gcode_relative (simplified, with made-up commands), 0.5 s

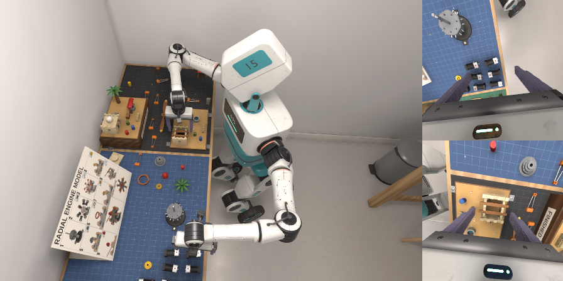R 343 -190 96, 0 -1 -100, 91 -41 0, 102. L 480 420 169, 0 0 -100, -88 47 0, 128. Base. Camera 538 615 1314, -23 -48 -85, -93 37 4

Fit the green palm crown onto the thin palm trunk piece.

T1 G91 G1 X30.0 Y96.2 Z9.6 A0.3 B-0.3 C1.6 S60.1
